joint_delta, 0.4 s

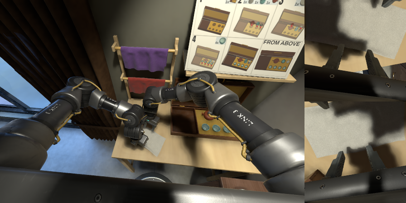R joints 79 -12 -124 67 -54 9 19, 459 52 59, -12 6 -99, 43 90 0, 50. L joints 71 14 -115 113 -67 -35 161, 364 98 59, 11 -5 -99, -44 -90 0, 50. Torso joints 888. Base. Head 5 52. Camera 125 5 757, 62 5 -78, 8 -100 0

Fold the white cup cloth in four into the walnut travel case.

R448485500418495492442500 L465502491437547489427500 B500500500 E500500
